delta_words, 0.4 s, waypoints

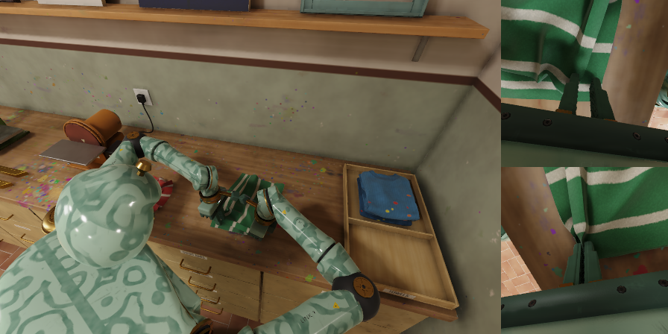R 13 722 430, -18 98 8, 41 0 91, 3. L -118 718 490, 14 99 -6, -42 1 -91, 17. Base. Camera 738, -1 68 73, 100 1 0

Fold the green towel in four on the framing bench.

R right 1 down 2 near 1 tipaway 0 close 2 L left 2 up 4 tipaway 3 tipleft 1 open 33 B500500500
